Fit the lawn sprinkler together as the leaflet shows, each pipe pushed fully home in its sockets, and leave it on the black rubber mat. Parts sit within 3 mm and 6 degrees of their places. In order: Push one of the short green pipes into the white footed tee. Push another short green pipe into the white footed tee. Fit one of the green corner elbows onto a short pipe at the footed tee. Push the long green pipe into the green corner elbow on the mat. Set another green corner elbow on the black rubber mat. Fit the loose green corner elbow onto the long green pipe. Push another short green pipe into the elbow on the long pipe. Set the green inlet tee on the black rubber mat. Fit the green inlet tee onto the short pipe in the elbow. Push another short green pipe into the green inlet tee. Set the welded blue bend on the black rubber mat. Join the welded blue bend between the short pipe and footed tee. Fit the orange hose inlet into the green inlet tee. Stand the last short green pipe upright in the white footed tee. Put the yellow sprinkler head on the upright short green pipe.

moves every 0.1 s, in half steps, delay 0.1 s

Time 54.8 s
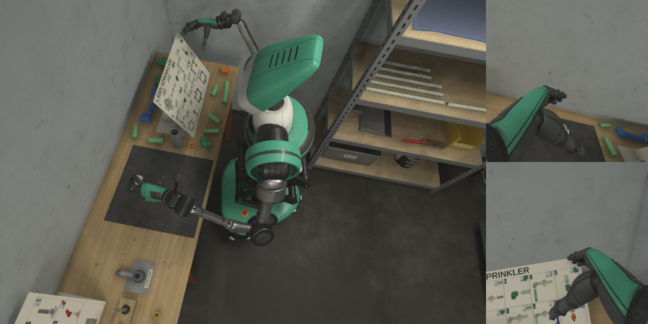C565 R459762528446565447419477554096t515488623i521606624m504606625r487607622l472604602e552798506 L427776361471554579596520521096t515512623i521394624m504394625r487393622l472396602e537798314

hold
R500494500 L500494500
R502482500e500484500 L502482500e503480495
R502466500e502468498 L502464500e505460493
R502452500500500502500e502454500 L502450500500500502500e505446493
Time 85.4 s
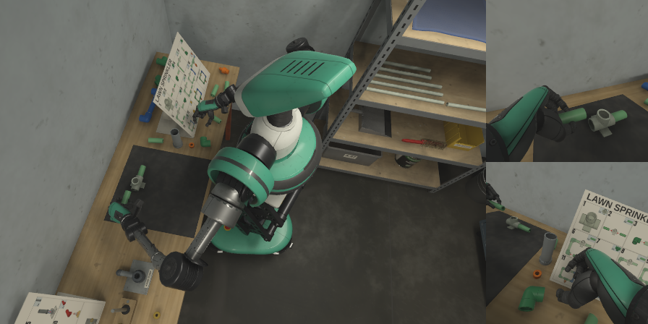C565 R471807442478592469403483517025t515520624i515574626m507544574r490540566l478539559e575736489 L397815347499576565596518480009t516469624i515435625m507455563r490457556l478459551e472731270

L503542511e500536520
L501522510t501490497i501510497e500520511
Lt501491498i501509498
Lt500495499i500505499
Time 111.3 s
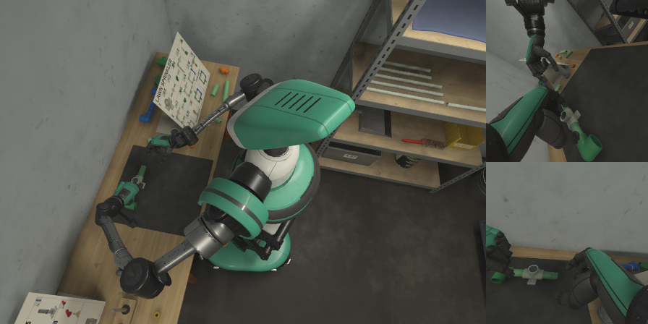C565 R427795391469590468414488549031t515515624i515578626m506544574r490540566l479539560e527747447 L410808353493597523456518412036t515489624i515418626m506457574r490459566l479461559e447729264

R593484562508472500500e594454570 L540482536488446469500
R593506562507474501500e601458557 L539482538491446469500
R593532562507476501500 L540484536494446466500
R586544558506478500500 L540482536498446465500
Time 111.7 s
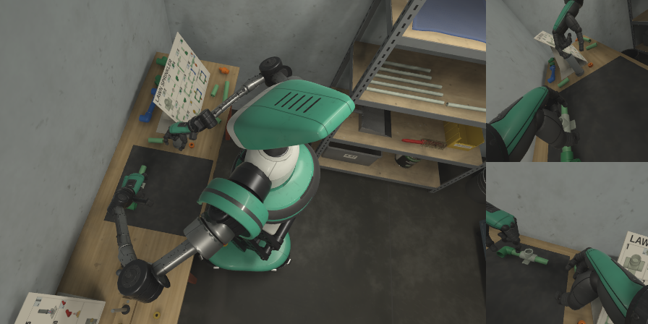C565 R447793404474591468406485531031t515515624i515578626m506544574r490540566l479539560e546738462 L418804360507599515497515401036t515489624i515418626m506457574r490459566l479461559e447724262

R577550553506482500500 L540484536502448466500
R566548544504486501500 L541486535504450467500
R553542535 L541486532505452469500
R540530528500496500500 L543484533508454472500e506506494
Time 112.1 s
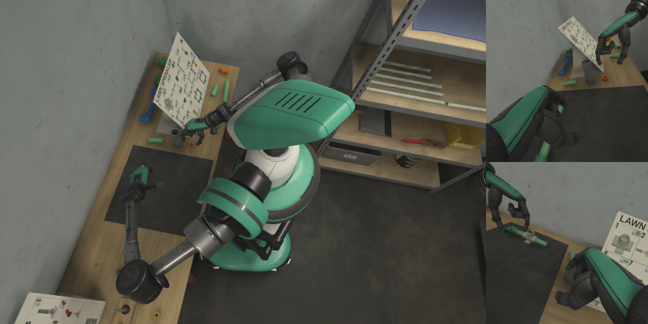C565 R462803415477592469403483519031t515515624i515578626m506544574r490540566l479539560e564734466 L428801368524595522537512408037t515489624i515418626m506457574r490459566l479461559e446722262

R529522519 L544486535510456476500e511522494
R520516514 L544486535510462479500
L541484535508472483500
L539484532507482490500
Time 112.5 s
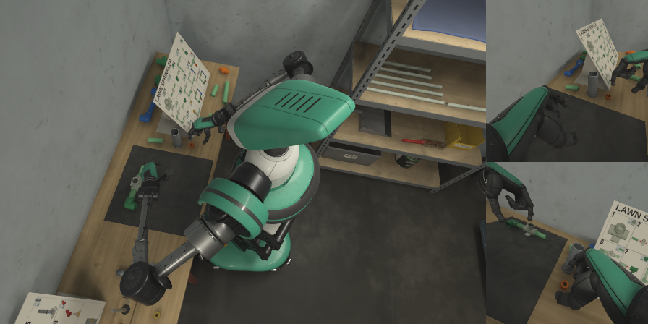C565 R468807419477592469403483518031t515515624i515578626m506544574r490540566l479539560e570733466 L437797376531588536563509423037t515489624i515418626m506457574r490459566l479461559e448725261

R500500500 L530488526503490497500
L521492518
L510496510
L503498503
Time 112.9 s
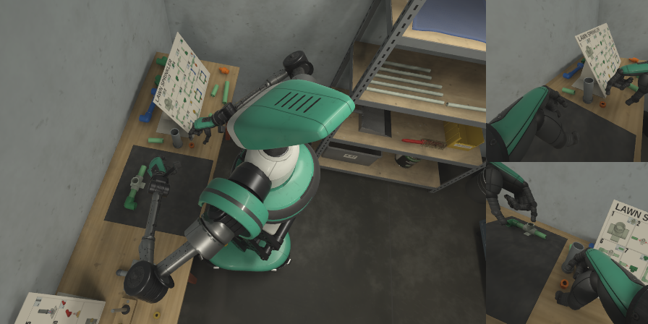C565 R468808419478592468403483518031t515515624i515578626m506544574r490540566l479539560e571732466 L443795381531586540568509427037t515489624i515418626m506457574r490459566l479461559e449730262

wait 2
B501499498
B504491489
B509478474
R500500506500500500500 B514465458
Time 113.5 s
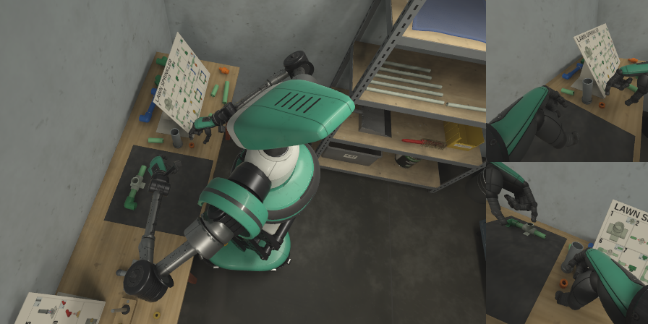C565 R469807420477592469403483519031t515515624i515578626m506544574r490540566l479539560e572732467 L444795383532586539567509426037t515489624i515418626m506457574r490459566l479461559e448731265

B518454445
B521446435
R504502505 B522442431
L504498501500500500500 B522443432
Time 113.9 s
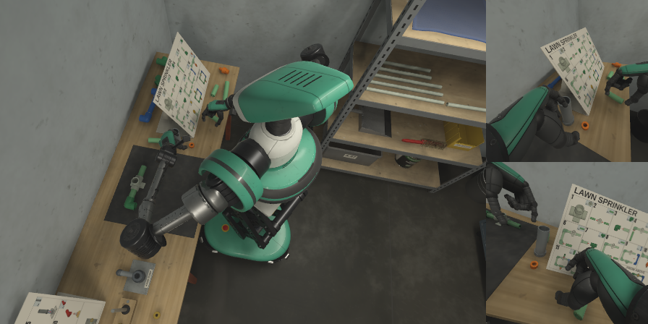C565 R484807449473592473407483534031t515515624i515578626m506544574r490540566l479539560e593732479 L454795416537586534555509417037t515489624i515418626m506457574r490459566l479461559e441731298

B520448437
B517456445
B513466458
B508479474
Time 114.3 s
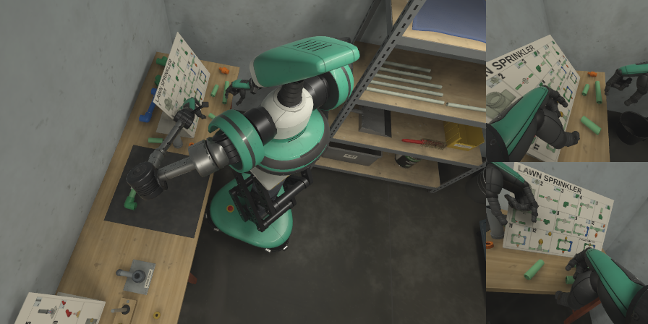C565 R509808481468592478415483550031t515515624i515578626m506544574r490540566l479539560e622733490 L474795454543586526539508408037t515489624i515418626m506457574r490459566l479461559e438731340

hold
hold
R495496491
hold
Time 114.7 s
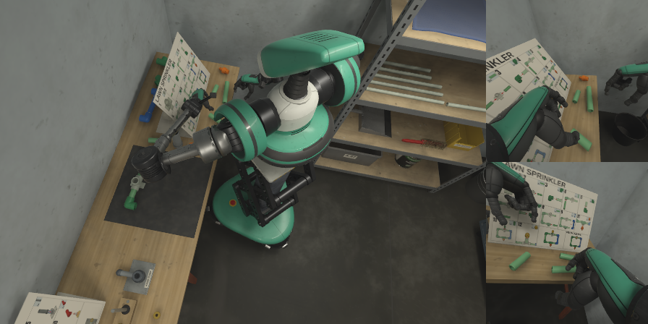C565 R517808488467592480418483554031t515515624i515578626m506544574r490540566l479539560e629733491 L480795462544587524535509407037t515489624i515418626m506457574r490459566l479461559e439731350

hold
hold
hold
hold
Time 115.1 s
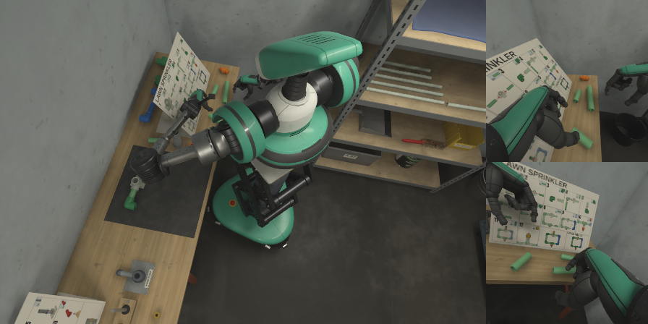C565 R516808487467592480418483554031t515515624i515578626m506544574r490540566l479539560e629732491 L479795462544586524535509407037t515489624i515418626m506457574r490459566l479461559e439731350

hold
hold
hold
Re505510493
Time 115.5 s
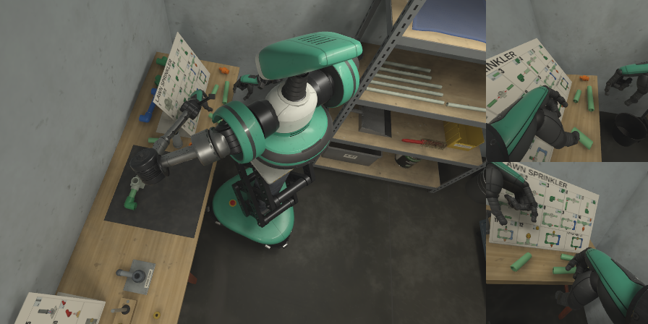C565 R516807487468592480418483554031t515515624i515578626m506544574r490540566l479539560e629732491 L479795461544586525535509407037t515489624i515418626m506457574r490459566l479461559e439731350

Re511524483
Re514532475
Re516534472
Re514536469
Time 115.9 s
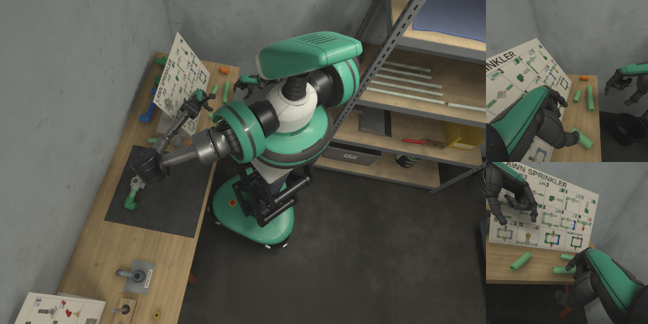C565 R516807487468592480418483554031t515515624i515578626m506544574r490540566l479539560e631736488 L479795462544586525535509407037t515489624i515418626m506457574r490459566l479461559e439731350

R500500500e513538467
R500500500e511538466
Re508540462
Re508542458
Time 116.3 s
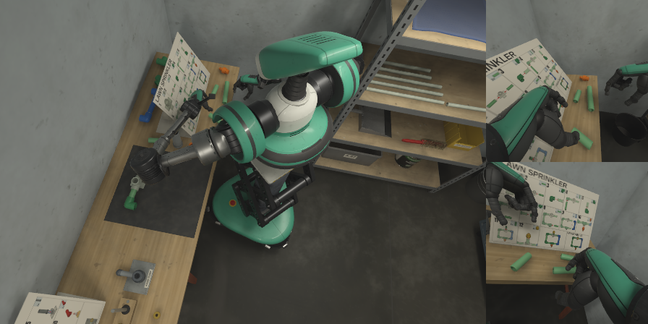C565 R516807487467592480418483554031t515515624i515578626m506544574r490540566l479539560e634744482 L479795462544586525535509407037t515489624i515418626m506457574r490459566l479461559e439731350

R499500497e504544452
Re502548447
R500500500500500500500e498550441
R500500500e493554437
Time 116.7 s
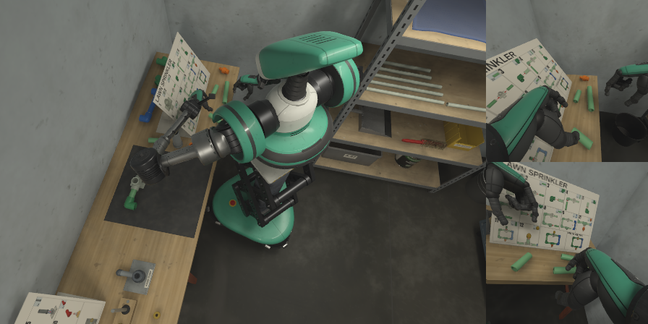C565 R516807487467592480418483554031t515515624i515578626m506544574r490540566l479539560e635753472 L479795462544586525535509407037t515489624i515418626m506457574r490459566l479461559e439731350

R498498499e487554430
Re479554423
R500498500500500500500e476546430
R501500498e484526459
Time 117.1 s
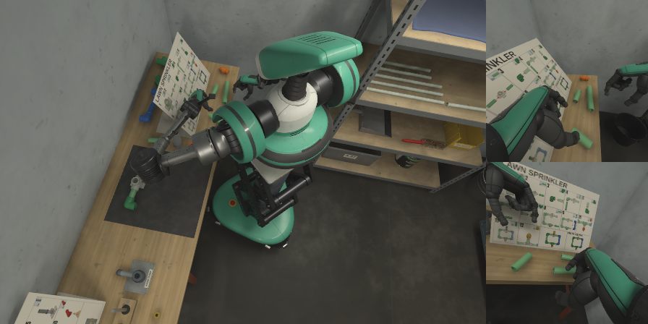C565 R516807487467592480418483554031t515515624i515578626m506544574r490540566l479539560e632764458 L479795462544586525535509407037t515489624i515418626m506457574r490459566l479461559e439731350

Re494508487
hold
hold
R503498499 L501502503t500499500
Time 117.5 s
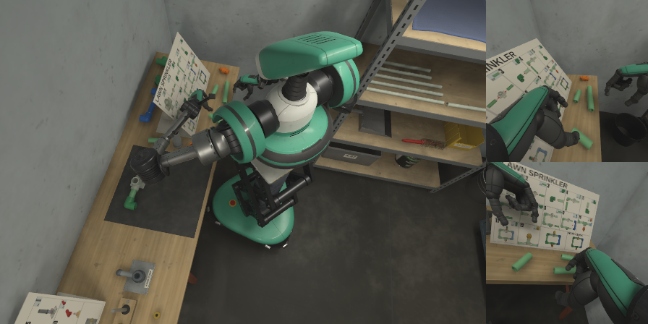C565 R516807487467592480418483554031t515515624i515578626m506544574r490540566l479539560e631767452 L479795462544586525535509407037t515489624i515418626m506457574r490459566l479461559e439731350

R513494494 L506504511t500495500i500504500
R525490491 L514510525500498500500
R539486488494504504500 L520516536498490499500t500495500i500505500
R550482483486508507500 L524520542498478499500t500496500i500504500
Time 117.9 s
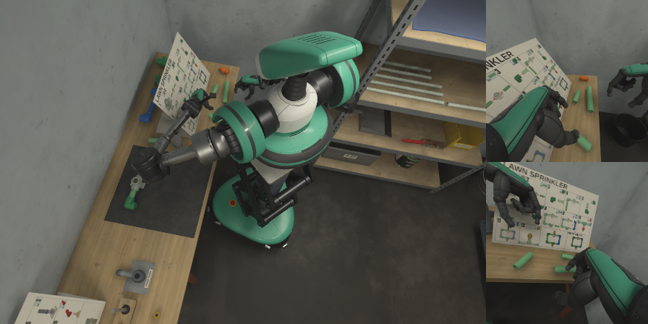C565 R519806486468592480418483554031t515515624i515578626m506544574r490540566l479539560e633766452 L481796464544586525535509407031t515485624i515421626m506457574r490459566l479461559e439733353

R557480482476516512500 L527520545497464501500i501504500
R559480481467522517500 L527522545496450500500t500499500i500502500
R560482479465524523500 L526520543496444500500t500498500i500504500
R559482481464522525500e560444462 L527518541496442499500t500499500i499500500e559578558
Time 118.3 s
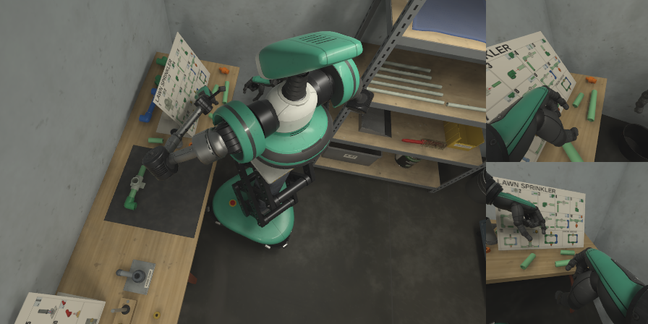C565 R530802482457585470426486565031t515515624i515578626m506544574r490540566l479539560e646758446 L486800474538587532556506417026t515482624i515425626m506457574r490459566l479461559e445747361

R557484482470520522500e555440470 L525518540496440499500i500499500e565570565
R554484483475520520500 L525522540496440499500
R550484483483514515500 L525522540496442499500
R546484482489508511500 L525524540496444499500
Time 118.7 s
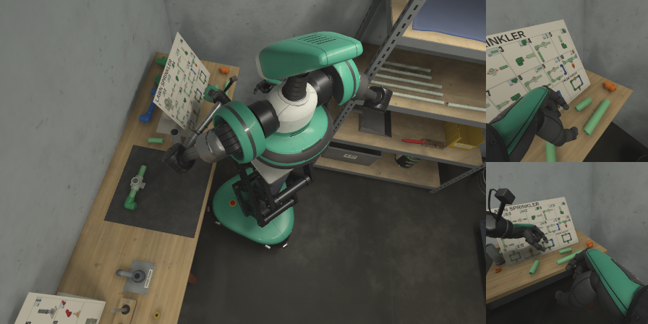C565 R541798478439569461439490579031t515515624i515578626m506544574r490540566l479539560e658745439 L490804483523587543585503448025t515481624i515425626m506457574r490459566l479461559e459762374

R536486486 L525526540496448499500
R526490489 L526528538497454497500e575520571
R513494494 L522532532499466497500
L515536527498480499500
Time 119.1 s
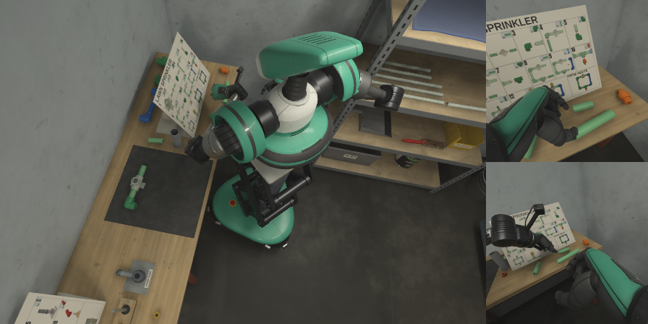C565 R549795475434564460442491581031t515515624i515578626m506544574r490540566l479539560e663737434 L495810491508588547598500482025t515481624i515425626m506457574r490459566l479461559e476770389

L509534516
L504526506500498500500
L500516500
hold
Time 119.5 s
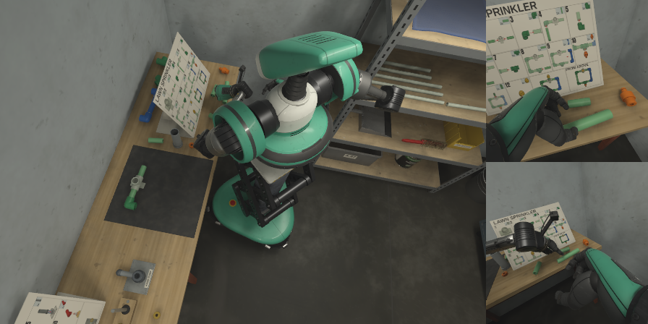C565 R550795475434564460442491581031t515515624i515578626m506544574r490540566l479539560e663737433 L497816496504588546600500492025t515481624i515425626m506457574r490459566l479461559e483771394

hold
hold
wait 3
L506512511
L512524524
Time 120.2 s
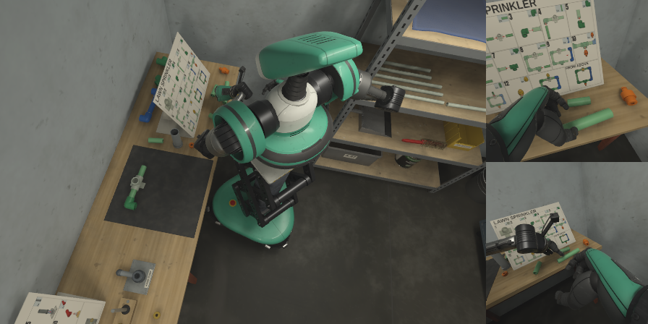C565 R550795474434564460442491581031t515515624i515578626m506544574r490540566l479539560e663737433 L497817495504588547600500491025t515481624i515425626m506457574r490459566l479461559e483771394

L515532534
L510534534
L506530528
L503524520t500497500i500504500
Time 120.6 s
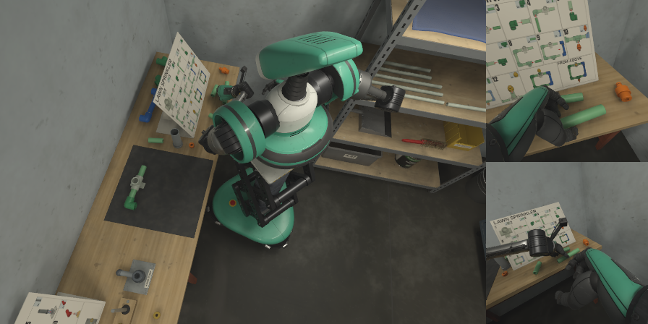C565 R550795475434564460442491581031t515515624i515578626m506544574r490540566l479539560e663737433 L499823502504588547600500491025t515481624i515425626m506457574r490459566l479461559e488770399

L501516513i500505499
L501508509t500492499i501509499m500500498r500500498l500499498
L500504504t500497500i500504500m500500501r500501500l500499500
Lt500497500i500503500m500500501r500500501l500500501
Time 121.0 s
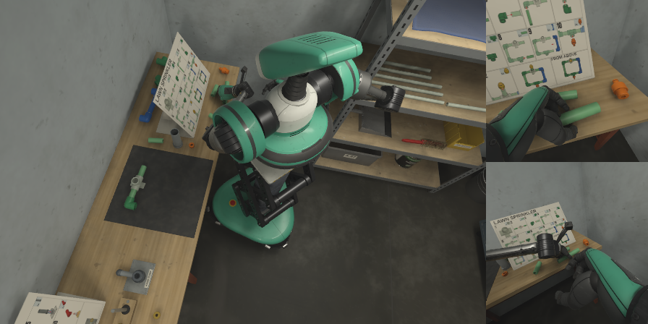C565 R550795474434564460442491581031t515515624i515578626m506544574r490540566l479539560e663737433 L500827505504588547600500491018t515477624i516430625m506457573r490459566l479461559e491769403

Lt499498500i499503500r500500501
Lt500497500i500504500
Lt500496500i500504500
Lt500496500i500504500
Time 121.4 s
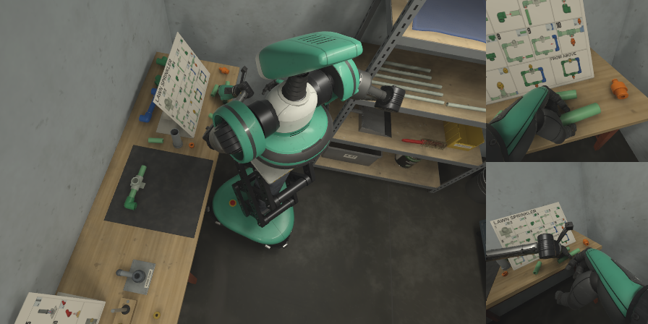C565 R550795474434564460442491581031t515515624i515578626m506544574r490540566l479539560e663737433 L500828505504588547600500491013t515473624i515435625m506457574r490460566l478461560e491769403

Lt500499499i500502499
Lt500494498i501507498m500500498r500500498l500500498
Lt501489497i502511496m500500497r500500497l501500497
Lt501488497i502511497m500500497r500500497
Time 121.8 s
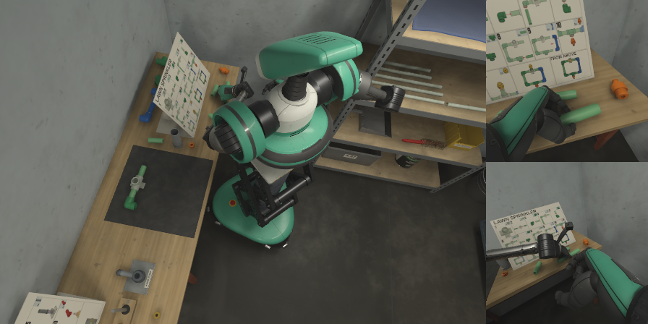C565 R550795475434564460442491581031t515515624i515578626m506544574r490540566l479539560e663737433 L500828505504588547600500491011t515472624i515436625m506457573r490460565l478461559e491769403

Lm500500497r500500497l501499497
Lm500500497r500500497
Li501511497m500500497r500500497l500500498
Lm500500497r500500497l500500498
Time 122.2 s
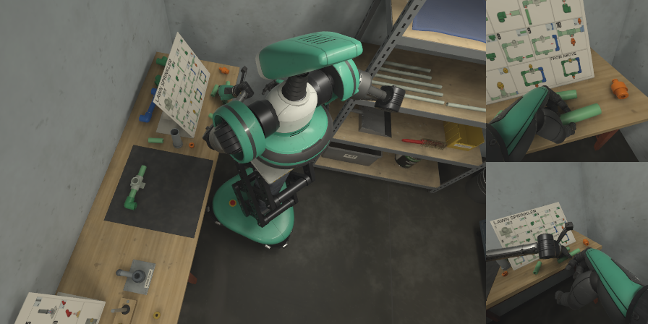C565 R550795475434564460442491581031t515515624i515578626m506544574r490540566l479539560e663737433 L500828505504588547600500491010t515471624i516437625m507456569r490460561l479460555e491769403

L500496500
L500482500m500500497r500499497l500499498
L497466497e484496498
L491448479500496500500m500500497l500499498e472500484
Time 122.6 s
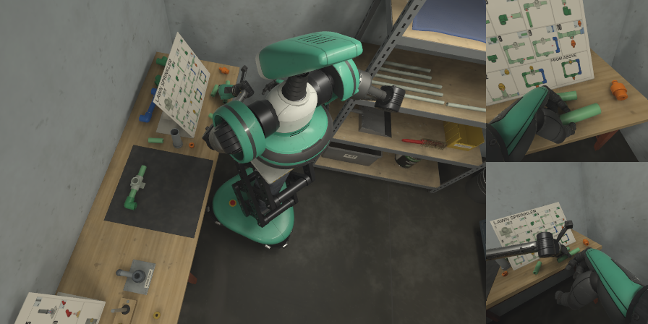C565 R550795475434564460442491581031t515515624i515578626m506544574r490540566l479539560e663737433 L500825505504588547600500491010t515472624i515437625m507456566r490459558l479460553e491769403

L482438458499492502500m500499498r499499499
L471438428499488502500
L460440406501484503500
L455448392500478504500m500499499r500498499l500499500e457512425
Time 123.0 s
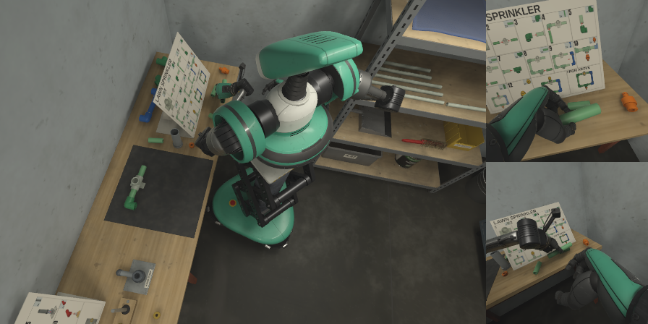C565 R550795475434564460442491581031t515515624i515578626m506544574r490540566l479539560e663737433 L495813494500588547600501498010t515472624i515437625m507455563r490458557l478459551e484770396

L456452390499476504500e460506428
L456456390499474504500e466502428
L455458392499474504500e470500430
L455460392499472504500e474496431
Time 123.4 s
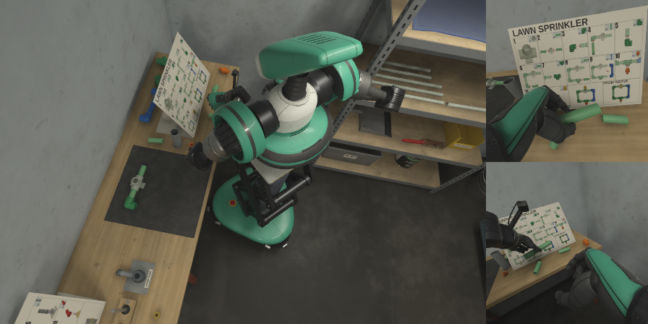C565 R550794474434564460442491581031t515515624i515578626m506544574r490540566l479539560e663737433 L486803471490588546599503515011t515472624i515437625m507455562r490457556l478458551e476772380

L457460392499470504500e488500428
L456458394499470504500e534516415
L456460394498468506500e578528402
L457464392498468506500e592522403
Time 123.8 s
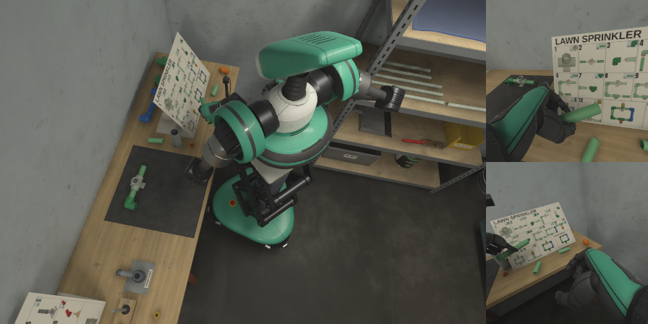C565 R550795475434564460442491581031t515515624i515578626m506544574r490540566l479539560e663737433 L476794449480588543594504534011t515471624i515437625m507455562r490457556l478458551e475773364

L456468390498466506500e587508412
L456478390498466506500e588498414
L453488391496466505500e599488419
L454502389495466507500e612478424
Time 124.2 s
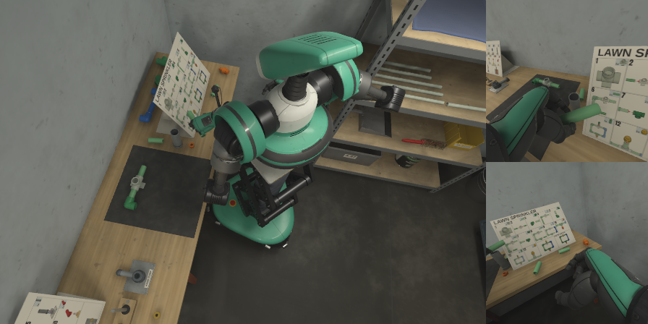C565 R550795474434564460442491581031t515515624i515578626m506544574r490540566l479539560e663737433 L466788426469588536583507555011t515471624i515437625m507455562r490457556l478458551e493775345

L454512389495466507500e622468432
L454526389496468505500e601464441
L456534390496468505500
L455540392496468505500
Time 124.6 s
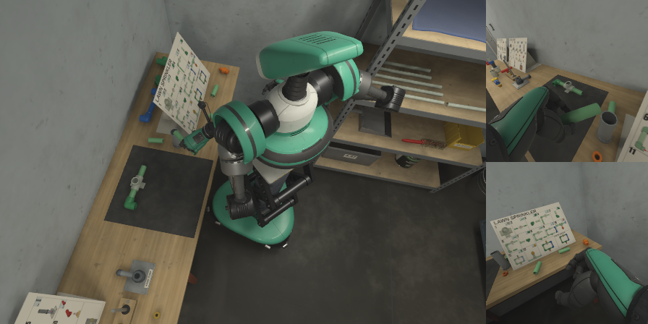C565 R550795474434564460442491581031t515515624i515578626m506544574r490540566l479539560e663737433 L456792403460588526568510572011t515471624i515437625m507455562r490457556l478458551e515769330

L452540393496468505500e510462454
L453542391495468502500e505464459
L455540392495470502500e513470468
L455540392497472503500e518474477
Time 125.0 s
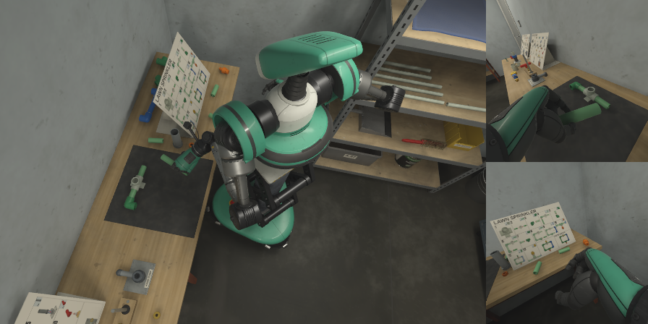C565 R550794474434564460442491581031t515515624i515578626m506544574r490540566l479539560e663737433 L446800380454588513550514585011t515471624i515437625m507455562r490457556l478458551e519761320

L455540392497474503500e516480483
L453542391497476501500e511482487
L452544393496476500500e504490491
L454544400497480501500e496494494
